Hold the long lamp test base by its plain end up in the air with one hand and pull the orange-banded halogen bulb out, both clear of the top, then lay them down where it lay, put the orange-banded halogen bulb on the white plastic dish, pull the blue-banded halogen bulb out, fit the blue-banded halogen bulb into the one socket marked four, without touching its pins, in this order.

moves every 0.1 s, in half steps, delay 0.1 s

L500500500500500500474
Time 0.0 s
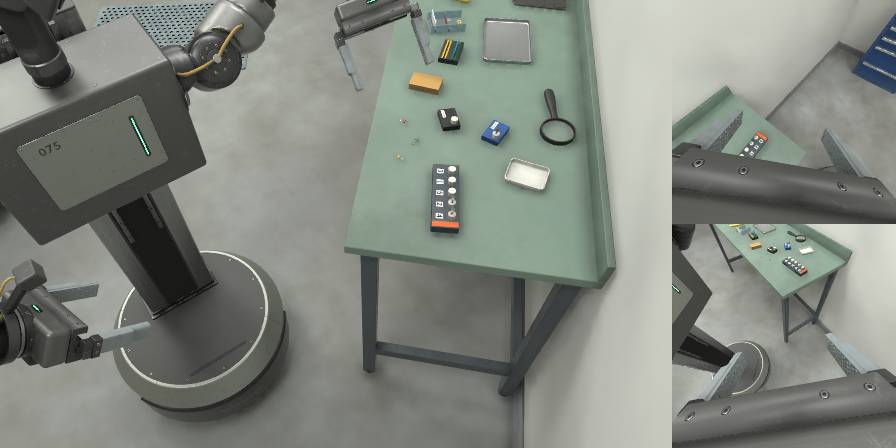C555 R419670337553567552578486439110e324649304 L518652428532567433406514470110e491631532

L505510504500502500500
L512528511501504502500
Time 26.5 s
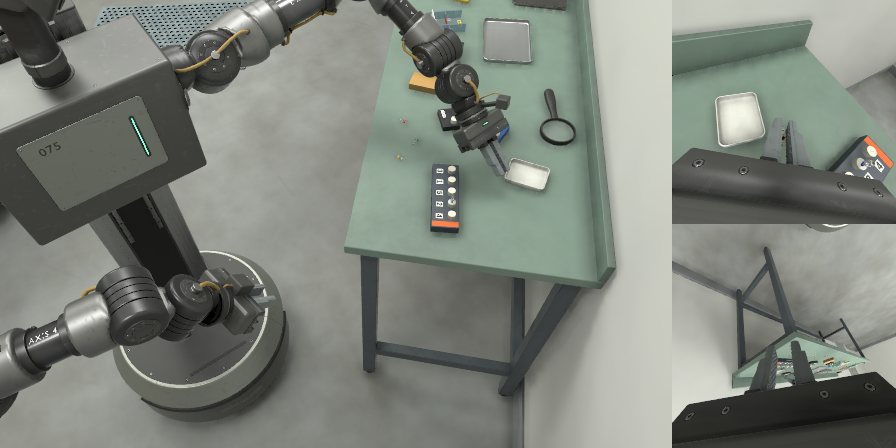C555 R459721368543576548431492572020e372673314 L585738449549564441423499436007e509662525

L566514523502476499500
L542518515500484500500
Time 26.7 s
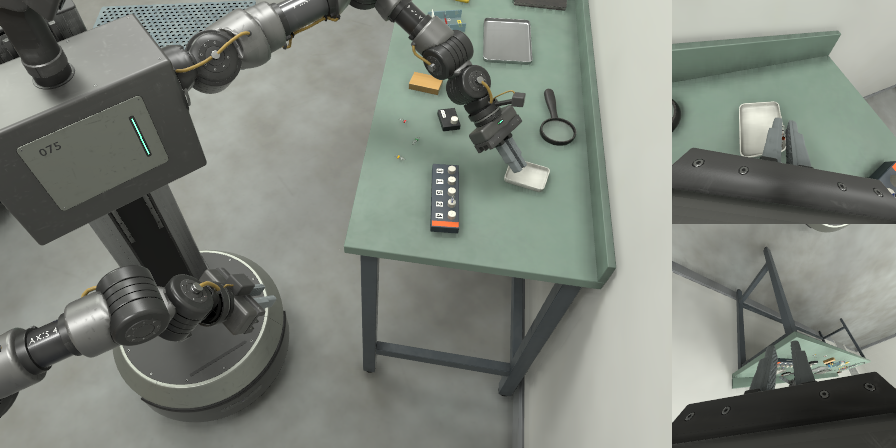C555 R459722368543576548432492572020e372673314 L596740453556564448432500426007e512666521

L522514507500490500500
L509506503
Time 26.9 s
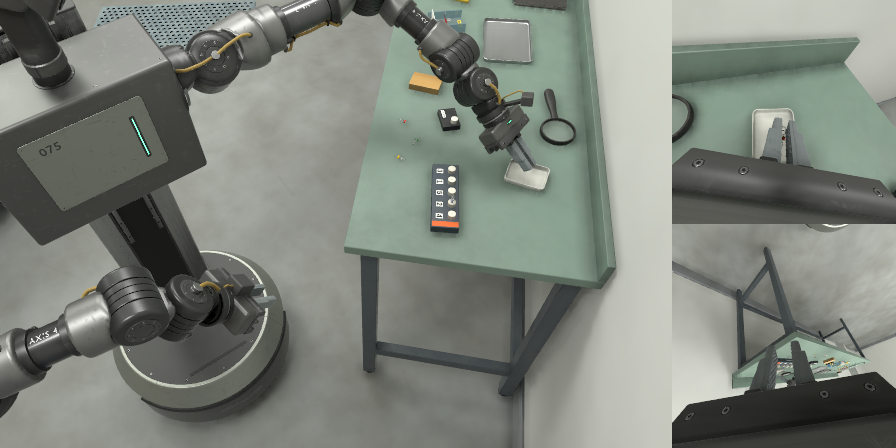C555 R459722368543576548431492572020e372673314 L599741454558564450435500424007e512667520

hold
hold
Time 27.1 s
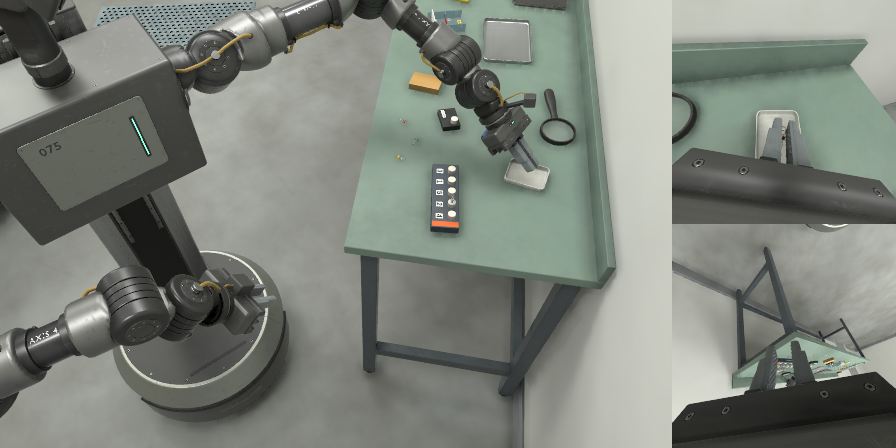C555 R459721368543576548431492572020e372673314 L601742454560564452437500422007e513668519

hold
hold
L500518500
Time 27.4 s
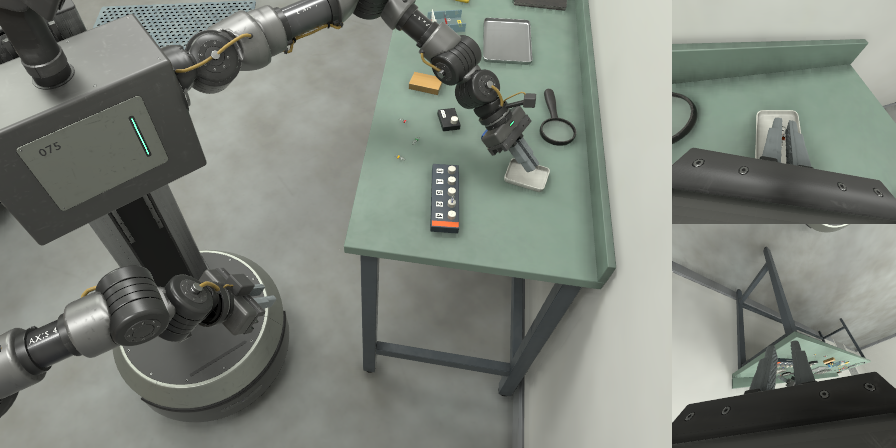C555 R459721368543576548431492572020e372673314 L601742454559564452437500422007e513668519

L500532500
L498536501
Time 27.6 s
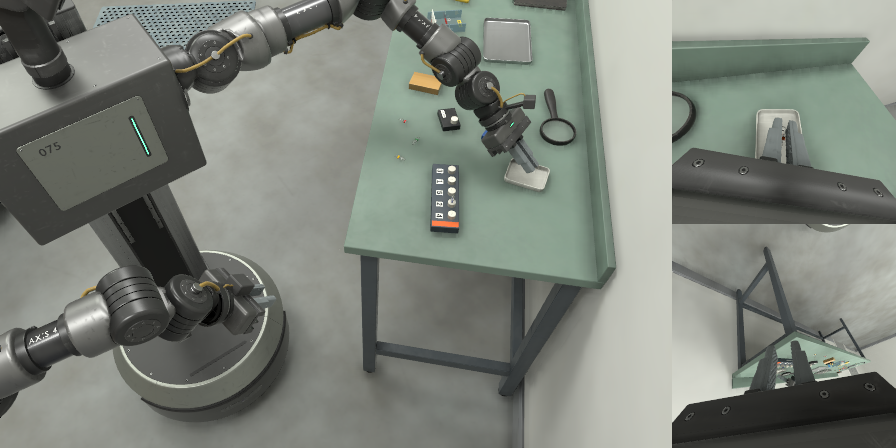C555 R459721368543576548431492572020e372673314 L601744454559564452437500422007e513668519

L498524501502500499510
L500510500
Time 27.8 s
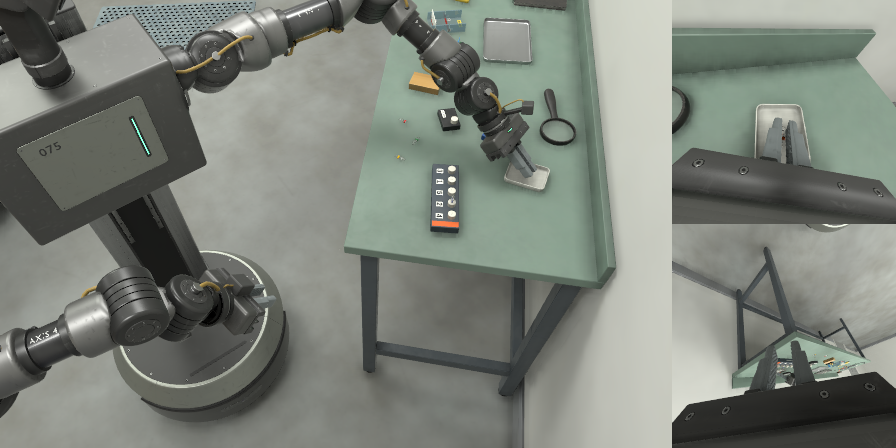C555 R459722368543576548431492572020e372673314 L601748454559564451437500422007e514670518

hold
hold
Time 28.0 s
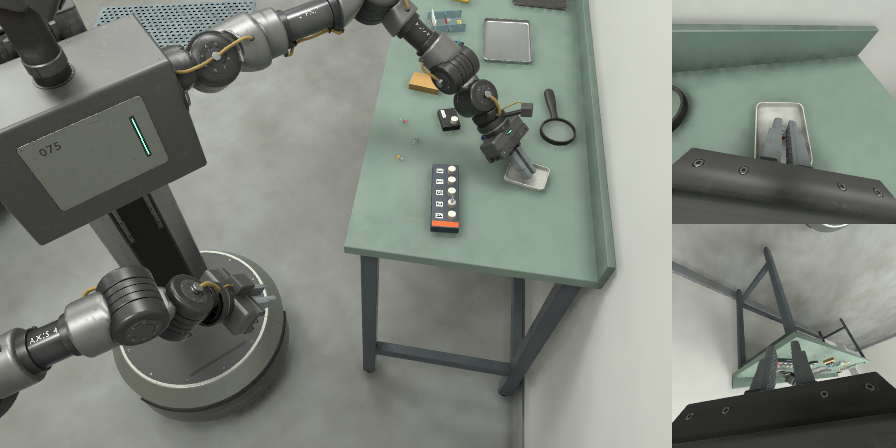C555 R459721368543576548431492572020e372673314 L601748454560564452437501422014e514670517

hold
hold
L498480501
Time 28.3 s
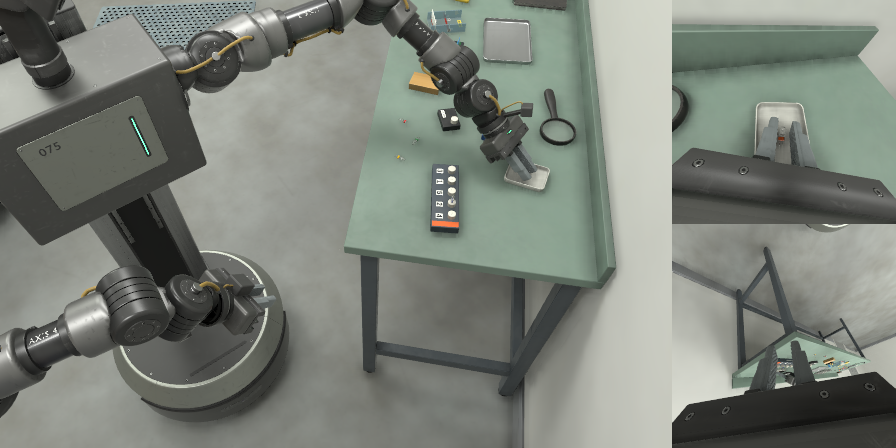C555 R459721368543576548431492572020e372673314 L601748454560564452437501422017e514670517

L494456499497502499500
L477438491496510498500
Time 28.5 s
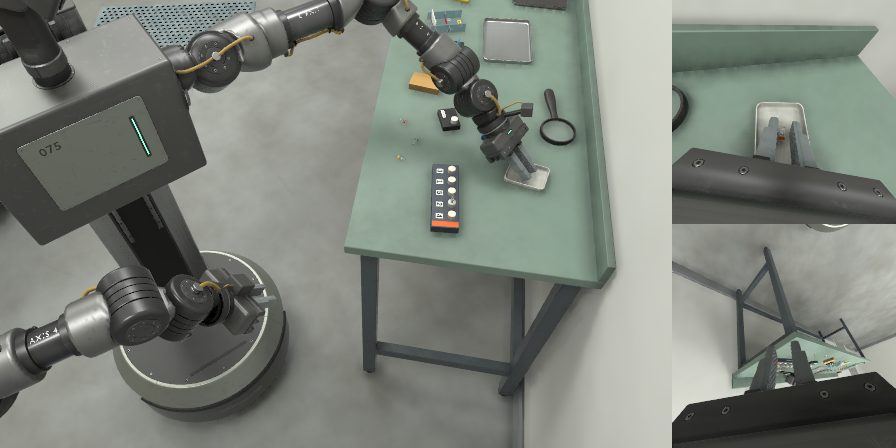C555 R459722368543576548431492572020e372673314 L601748454560564452437500423017e514670518

L457436483493518497540
L439454474491528494540e473472535
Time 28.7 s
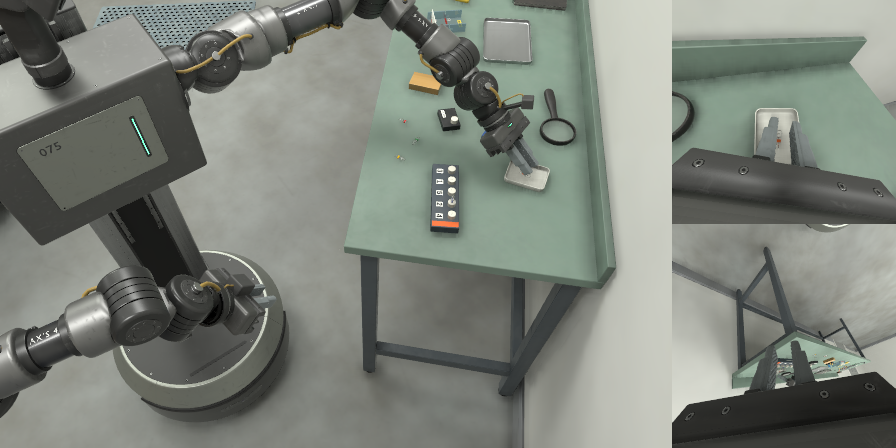C555 R459722368543576548431492572020e372673314 L599741454559563450435500424017e512667520

L428474469488532493538e478478527
L421490466488536493500e481486522
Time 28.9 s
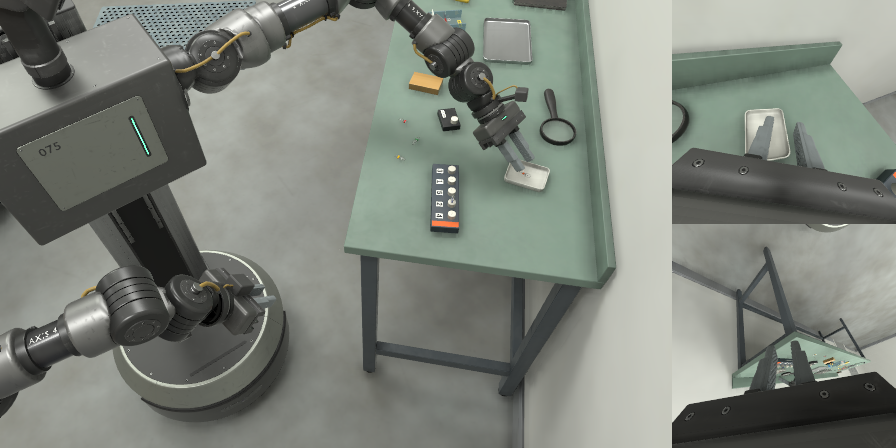C555 R459721368543576548431492572020e372673314 L593736452555561443429499430036e510663524

L418496469488536493500e485488517
L418494469487536495500e489490512
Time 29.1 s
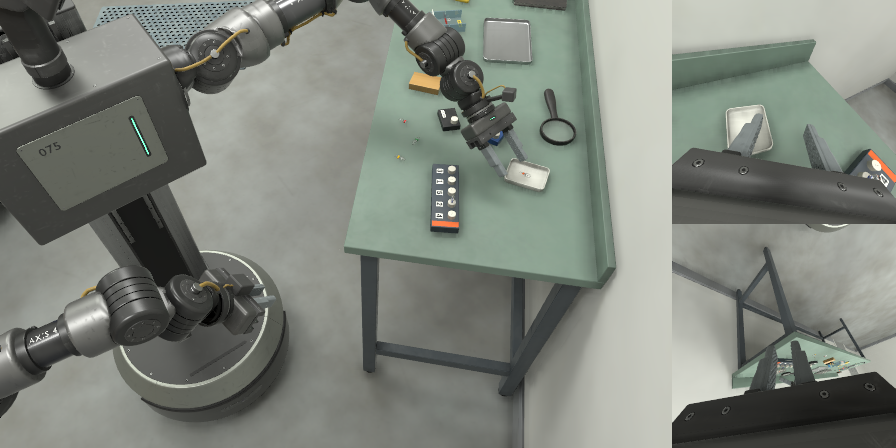C555 R459722369543576548431492572020e372673314 L585735448549557434421498439060e508662526

L418494469487536495500
L418494469488538493500
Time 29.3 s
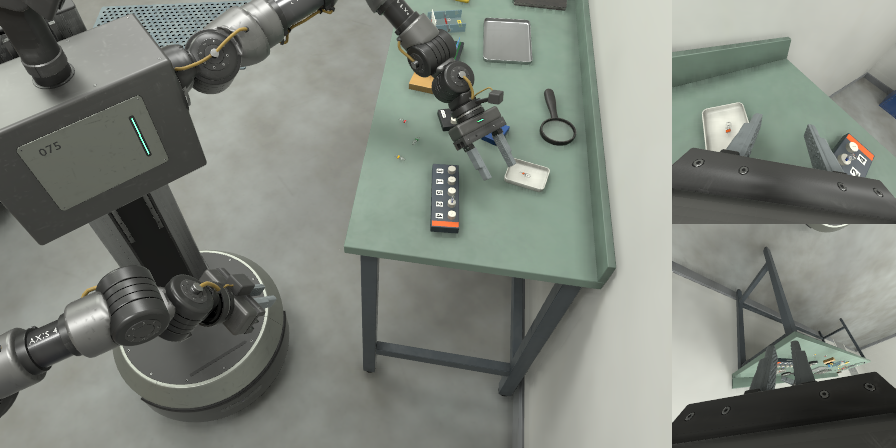C555 R459722368543576548431492572020e372673314 L575734444540552424412497452060e506660528

L419494470488536493500
L423494472488534493500
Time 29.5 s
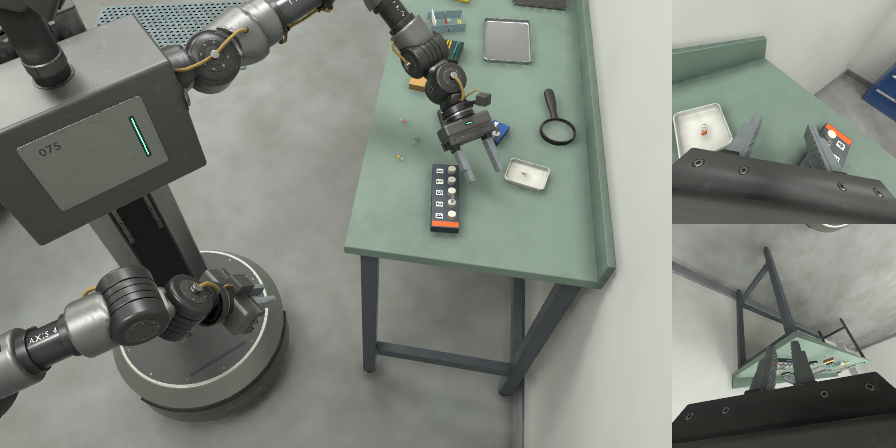C555 R459721368543576548431492572020e372673314 L567733441531548418407498464060e505659528

L430496475489530495500
L446496481492524496500
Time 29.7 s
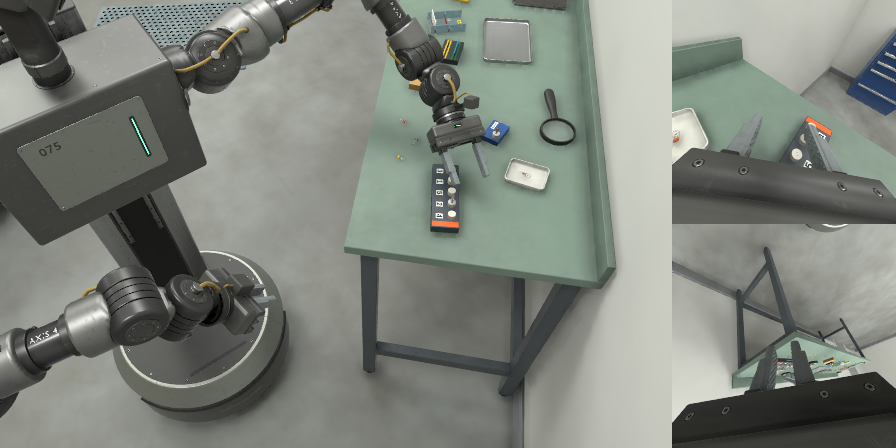C555 R459721368543576548431492572020e372673314 L561733439525545414404499472060e505659528

L462498487493518497500
L481498494
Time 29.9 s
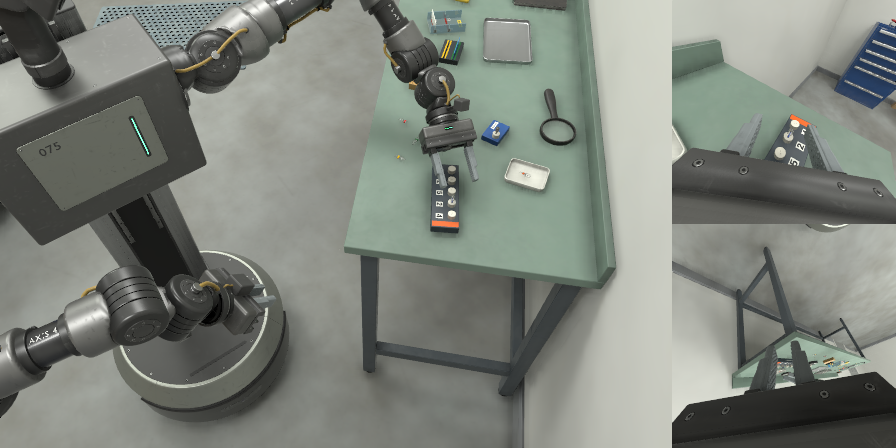C555 R459721368543576548431492572020e372673314 L554733437516542411402500482060e505659528

L491500497
L496500498500502500500
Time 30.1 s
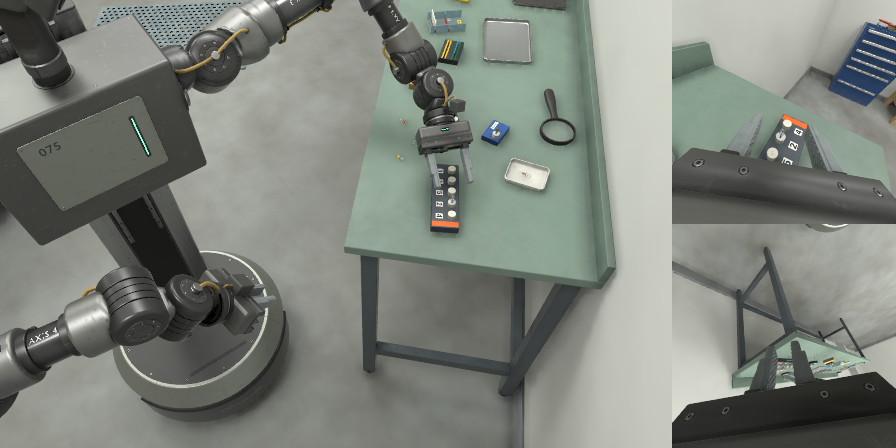C555 R459721368543576548431492572020e372673314 L553733436514541410401500484060e505659528

hold
hold
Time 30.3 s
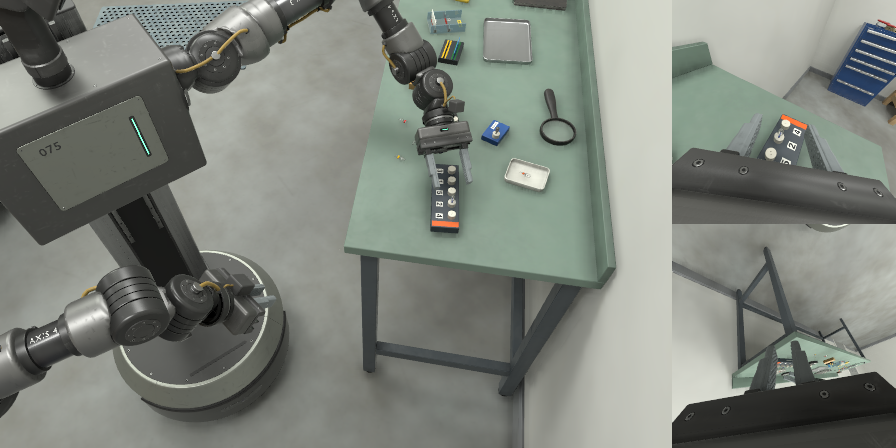C555 R459721368543576548431492572020e372673314 L552733436514541410401500485060e506660528

hold
L502508484500500500460
